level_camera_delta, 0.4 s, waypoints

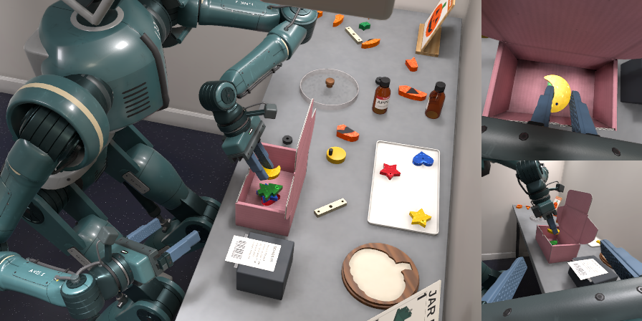R -122 963 768, 68 7 73, 68 -43 -59, 110. L 60 1031 997, 49 85 -19, -35 0 -94, 25. Base. Camera 1127, 0 71 71, 100 -1 0

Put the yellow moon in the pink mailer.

R500500500 L510540496499491497492 B500500500
